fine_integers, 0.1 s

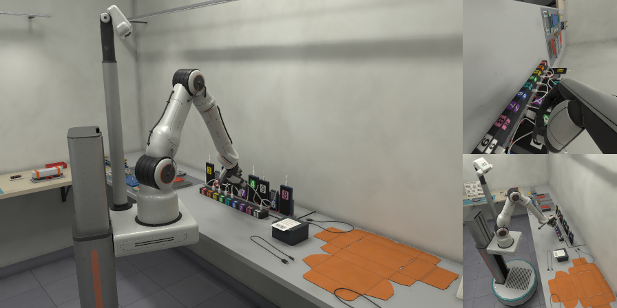R 551 377 918, 70 10 -71, -24 96 -11, 0, tips 24 56 155, 27 74 157, 9 64 89, -14 60 80, -31 59 72. Base. Camera -144 -1293 1538, 35 91 -24, 93 -36 -1
55136,37719,91848,-3429,23337,-96,0,2403,5598,15494,2668,7372,15726,947,6411,8935,-1397,6023,7971,-3101,5907,7220,0,0,0

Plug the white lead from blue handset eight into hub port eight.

57427,40603,91817,-4405,21547,-259,0,2520,6516,15058,2841,6466,15211,946,6419,8935,-1416,6054,7949,-3046,5906,7205,0,-5,1
